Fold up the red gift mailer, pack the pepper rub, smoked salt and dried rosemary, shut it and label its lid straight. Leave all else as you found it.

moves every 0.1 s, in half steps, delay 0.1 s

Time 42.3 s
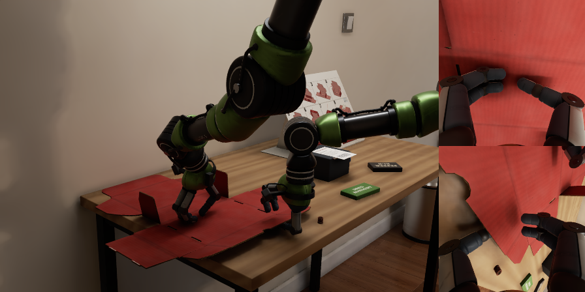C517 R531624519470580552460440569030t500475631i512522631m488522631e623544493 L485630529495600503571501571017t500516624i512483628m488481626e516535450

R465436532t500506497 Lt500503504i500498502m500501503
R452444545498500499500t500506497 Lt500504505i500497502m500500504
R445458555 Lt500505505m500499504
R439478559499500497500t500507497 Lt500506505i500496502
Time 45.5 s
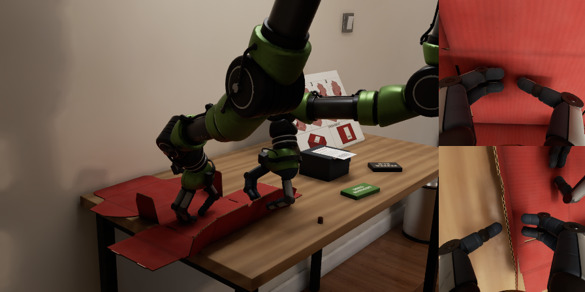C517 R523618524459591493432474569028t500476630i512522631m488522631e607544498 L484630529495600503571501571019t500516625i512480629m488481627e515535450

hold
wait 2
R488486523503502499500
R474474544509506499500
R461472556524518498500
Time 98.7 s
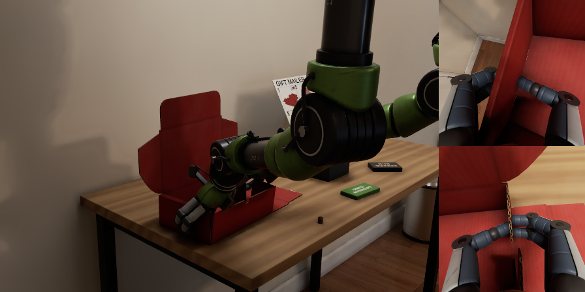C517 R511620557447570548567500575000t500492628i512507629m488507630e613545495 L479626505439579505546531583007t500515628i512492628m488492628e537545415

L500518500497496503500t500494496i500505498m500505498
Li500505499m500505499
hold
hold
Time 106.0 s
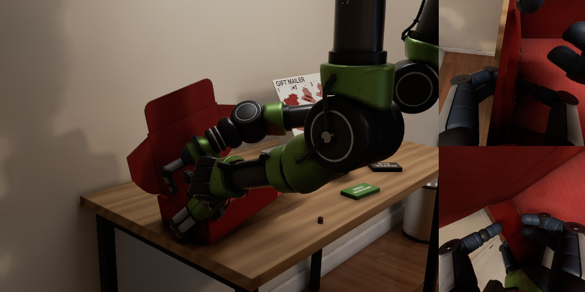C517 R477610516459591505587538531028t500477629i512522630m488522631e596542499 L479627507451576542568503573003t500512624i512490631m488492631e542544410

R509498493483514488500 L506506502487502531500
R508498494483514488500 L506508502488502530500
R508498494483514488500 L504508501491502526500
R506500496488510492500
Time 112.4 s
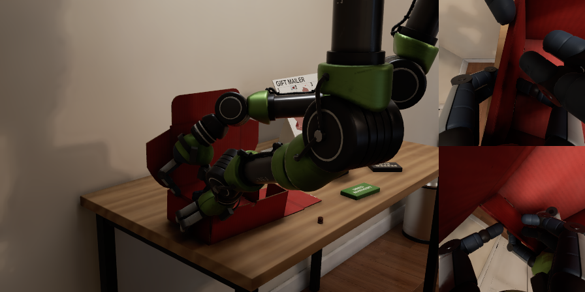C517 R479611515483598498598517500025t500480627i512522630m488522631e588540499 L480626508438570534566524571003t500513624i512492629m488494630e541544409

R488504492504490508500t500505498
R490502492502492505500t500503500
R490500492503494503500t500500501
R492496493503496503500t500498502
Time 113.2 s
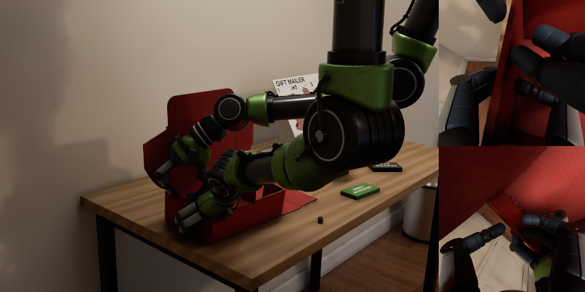C517 R476611514477597497597523509024t500481627i512522630m488522631e588540500 L479626508438571534565523572003t500512623i512491630m488493630e541544409

R515488505 Lt500495500i500509495
R522490510
R525494513
hold
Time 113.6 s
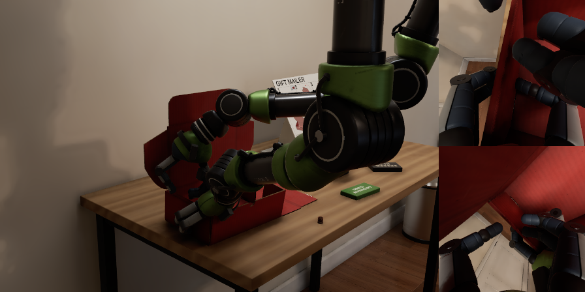C517 R477609514477597497597523508028t500477629i512522630m488522631e589541499 L479626508437570533565524572003t500512624i512491630m488493630e541544409

R509498505
R504500501
hold
hold
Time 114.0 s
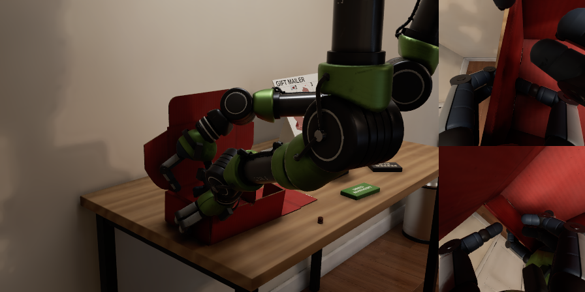C517 R479608516478597498597522508028t500477629i512522630m488522631e591541499 L479626508437571533566525571003t500512624i512491630m488493630e541544409

hold
R504500499499500497500
R507500498498502495500
R509500499496504494500
R509502499496504494500
R507504498
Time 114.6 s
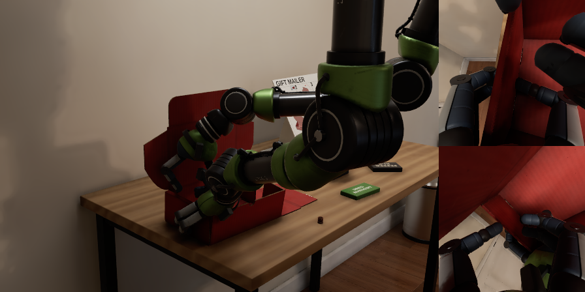C517 R480608516480598497598520507028t500477629i512522630m488522631e591541499 L479626508438571533566525571003t500512624i512491630m488493630e541544409

R504508499
R503510499
R501510498
R501510498
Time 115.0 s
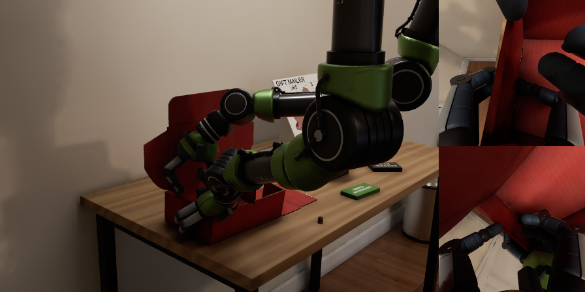C517 R481610516481598496598519506028t500477629i512522630m488522631e591541499 L479626508438571533566525571003t500512624i512491630m488493630e541544409

R501512498
R501516498
R501518498501500498500t500498501
R501520496
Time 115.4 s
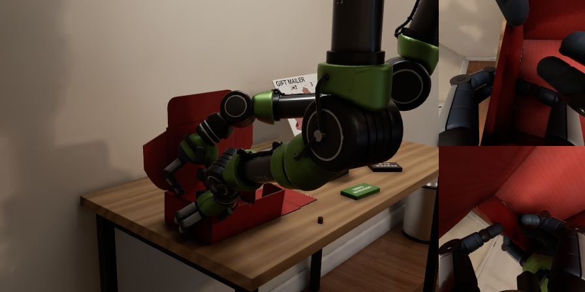C517 R481611516481598496598519505027t500478628i512522630m488522631e591541500 L479626508438571532565525571003t500512624i512491630m488493630e541544409

R503522497
R504524495t500497503
R506526496
R506526496t500496504
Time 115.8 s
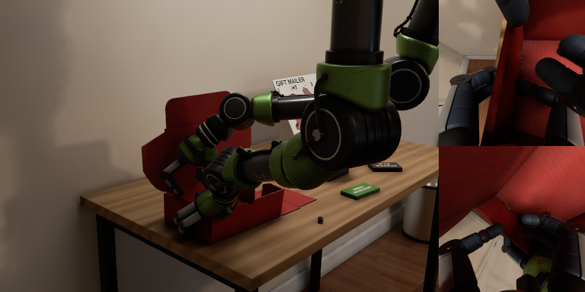C517 R480612516480598496598520505026t500479627i512522630m488522631e590541500 L479627508438573531565525571003t500512624i512491630m488493630e540544410

Rt500495505
Rt500495506
Rt500494506
Rt500493507
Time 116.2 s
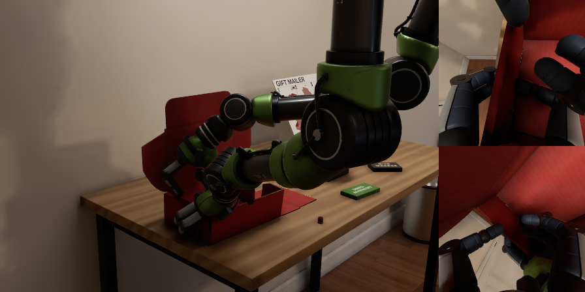C517 R480612516479598496598521505026t500479626i512522630m488522631e590541500 L479627508438573531565525571003t500512624i512491630m488493630e540544410

hold
Rt500492508
Rt500491508
Lt500497500m500506496
R506530494t500490508 Lt500498501i500507496m500505497
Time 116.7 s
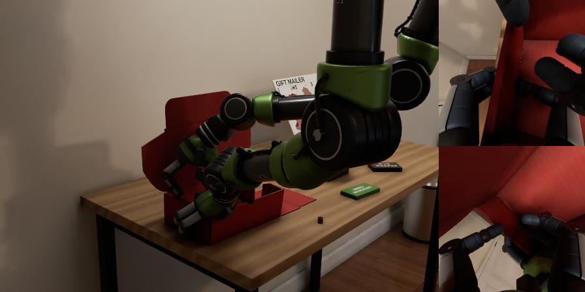C517 R480612516479598496598521505025t500480628i512522630m488522631e590541500 L479627508438573531565525571003t500512624i512491630m488493630e540544410

Rt500490508 Lt500499502i500507497m500504497
Rt500489508 Li500506497
R506532494t500488508 Lt500499502m500503498
R506534494 Lt500499501
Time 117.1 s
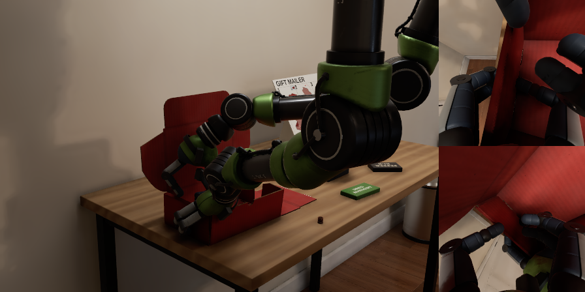C517 R480612516479598496597522505025t500480629i512522630m488522631e590541500 L479626508438572531565525571004t500513625i512491630m488493630e540544410

Rt500487507 Li500505497
hold
R506536496t500486508 Lm500502498
hold
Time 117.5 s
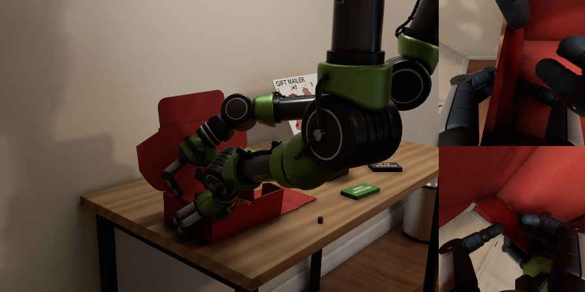C517 R480612516478598496597522505026t500479629i512522630m488522631e591541500 L479626508438572531565525571004t500513626i512491630m488493630e540544410

Rt500486508 Lm500502499
Rt500485508
L506508496
hold
Rt500484508
hold
L506506496
L506504496507502509500
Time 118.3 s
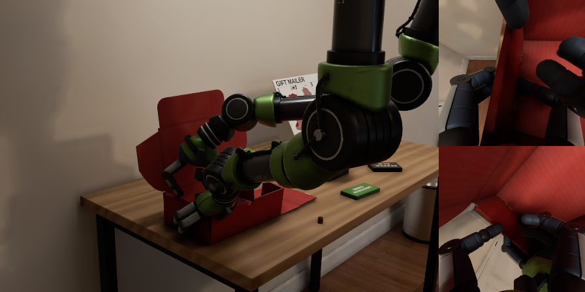C517 R480612516478597496597522505027t500478629i512522630m488522631e591541500 L479626508439572532566525571005t500513626i512491630m488492630e540544410

L504500495510502508500
Rt500484508 L504496495
L503494497511502506500t500497499
R505534498 L503490497511502506500
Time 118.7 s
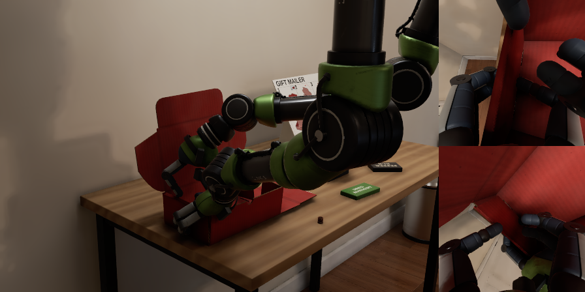C517 R480612516478597496597522505028t500477629i512522630m488522631e591541500 L479626507439572532566523572005t500514626i512491630m488492630e540544410

L503488497509502503500
L503486497509502503500
Rt500486508 L505484498508502501500
Rt500487508 L505490498506502502500t500495497i500506497m500502499
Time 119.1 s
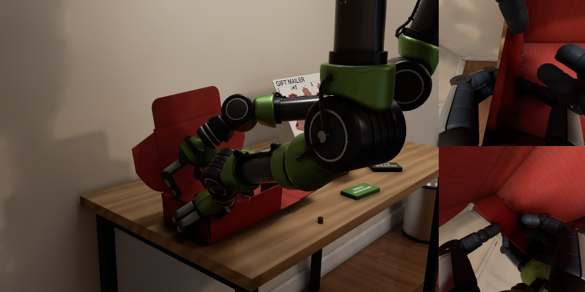C517 R480612515478597496597522506030t500475629i512522630m488522631e591541500 L479625507439571535566520572006t500514627i512490631m488492631e541544409

Rt500488507 L503498499502502505500
Rt500489507 L502502501500500506500
Rt500490507 L502506501497500508500m500503499
hold
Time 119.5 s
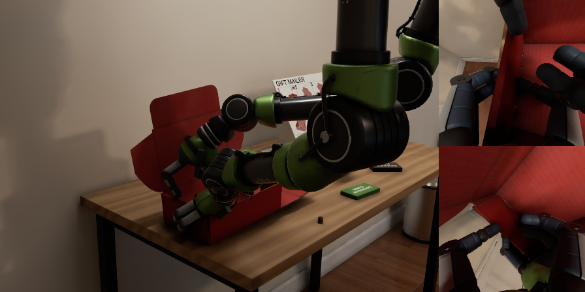C517 R480612515478597496597522506030t500475630i512522630m488522631e591541500 L479624507439570536566521572005t500513626i512490632m488492631e542544408

Rt500490507 Li500507495
Rt500490507
Rt500490507
Rt500490507
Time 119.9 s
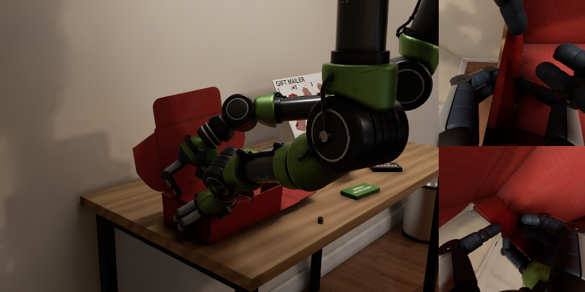C517 R480612515478597496597523506029t500476630i512522630m488522631e591541500 L479624507438570535566522572005t500513626i512490631m488492631e541544408

Rt500490507
R506526500t500490507 Lt500495497i500508495
R506510500 L502504501501502504500
R508494503504494489500t500491506 L502504501498502506500t500494497i500509495m500504499
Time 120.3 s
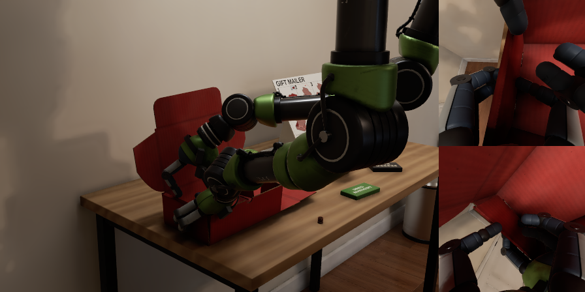C517 R480612515478597496597522506029t500476631i512522630m488522631e591541500 L479624507438570535566522572005t500513626i512490631m488492631e541544408

R509480505510484484500 L502504501497502508500
R507472509518466479500
R505468515528448474500t500496501 L503506499497500508500
R505470517534432470500t500503497 L503506499497500508500
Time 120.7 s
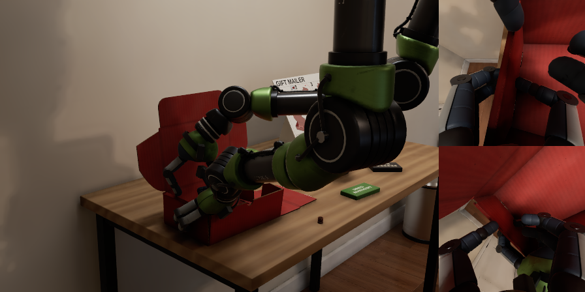C517 R482609517487599500598513518036t500469636i512522630m488522631e590541500 L479624507436569534565525571004t500512626i512490631m488492632e541544408

R505476515537426466500t500507495 L503506499497500508500
R502478513538422465500t500507495
R498482512540422465500t500505497
R492486510540422465500
